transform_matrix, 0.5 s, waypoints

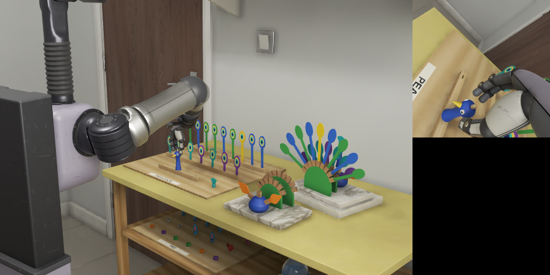R 592 73 100, 1 0 -100, 43 90 0, 34, tips 13 16 105, 20 63 106, 6 63 105, -9 34 56. Base. Camera -810 -1106 660, 77 58 -27, 60 -80 -1
matrix: -0.905 0.426 0.012 0.592 0.426 0.905 -0.002 0.073 -0.012 0.003 -1.000 0.100; gripper: 0.034; thumb: 0.013 0.016 0.105; index: 0.020 0.063 0.106; middle: 0.006 0.063 0.105; ring: -0.009 0.034 0.056
base: 0.000 0.000 0.000

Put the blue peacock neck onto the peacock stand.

matrix: -0.904 0.427 0.013 0.593 0.427 0.904 -0.002 0.073 -0.012 0.004 -1.000 0.088; gripper: 0.028; thumb: 0.013 0.021 0.105; index: 0.020 0.058 0.106; middle: 0.006 0.059 0.105; ring: -0.009 0.034 0.055
